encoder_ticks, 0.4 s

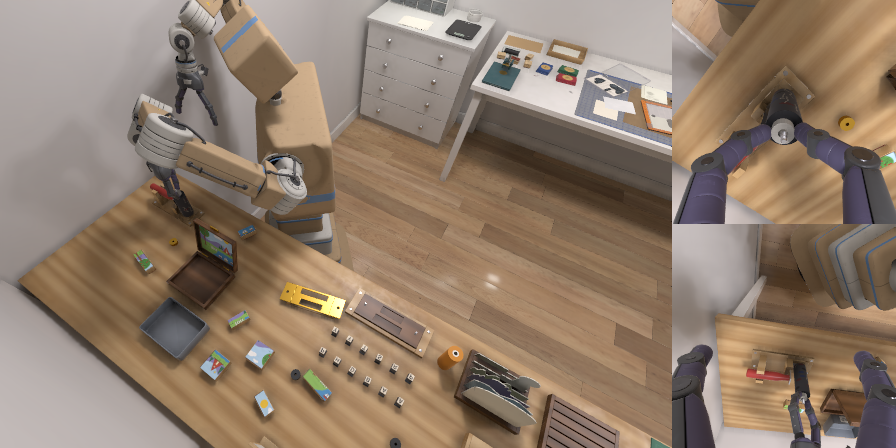R joints 154 28 -105 120 -62 45 44, 309 -141 244, 11 17 -98, -85 53 0, 126, tips 0 -74 146, 0 74 147. L joints 134 2 -116 93 -63 39 97, 387 87 129, 0 1 -100, -11 99 1, 19, tips 0 17 146, 0 -19 147. Torso joints 381. Base. Camera 7 856 945, -11 -57 -81, -99 15 3
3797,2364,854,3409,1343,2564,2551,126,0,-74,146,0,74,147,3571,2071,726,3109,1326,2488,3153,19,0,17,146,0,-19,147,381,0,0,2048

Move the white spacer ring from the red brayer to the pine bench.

3798,2364,855,3409,1343,2564,2551,126,0,-74,146,0,74,147,3576,2070,727,3105,1322,2495,3149,5,0,6,141,0,-2,140,381,0,0,2048
